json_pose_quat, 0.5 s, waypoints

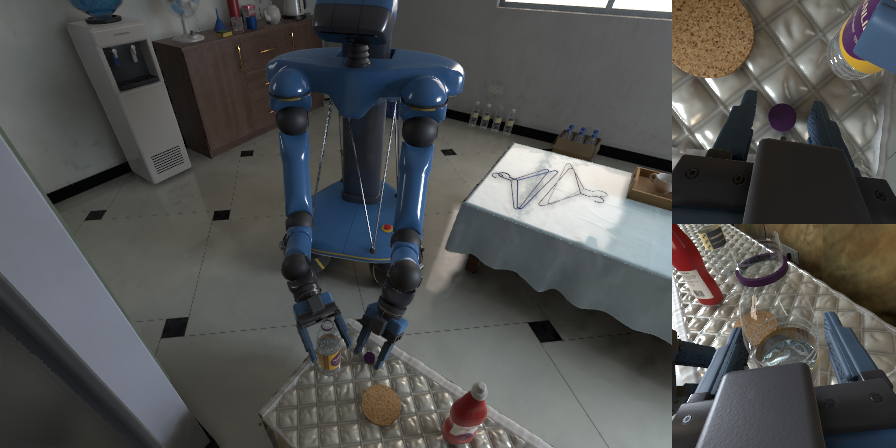R 752 89 102, 75 60 -27, 62 -78 0, 75. L 705 171 22, 52 -26 -81, -45 -89 0, 52. Camera 1153 214 811, -75 -20 -64, -24 97 -2
{"right": {"position": [0.752, 0.089, 0.102], "rotation": [0.201, -0.752, -0.263, -0.571], "gripper": 0.075}, "left": {"position": [0.705, 0.171, 0.022], "rotation": [0.070, 0.927, -0.221, 0.296], "gripper": 0.052}}

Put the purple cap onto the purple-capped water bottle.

{"right": {"position": [0.752, 0.088, 0.102], "gripper": 0.063}, "left": {"position": [0.703, 0.171, 0.020], "gripper": 0.048}}
